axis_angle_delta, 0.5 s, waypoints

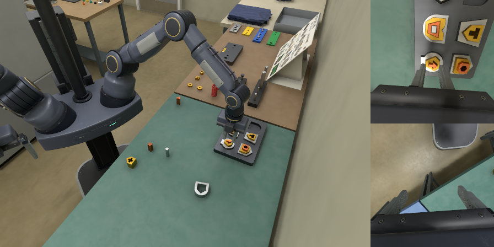R 352 -272 240, 0 0 -100, 0 100 0, 110. L 533 432 70, 0 0 -100, 87 49 0, 28. Base. Camera 950 -57 807, -58 38 -72, 55 83 -1

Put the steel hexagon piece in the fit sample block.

right position: 0.0 0.0 0.0; rotation: 0.43 -0.90 -0.06 0.1
left position: -7.2 -15.8 0.7; rotation: 0.01 -0.01 -1.00 9.0
base: 0.0 0.0 0.0
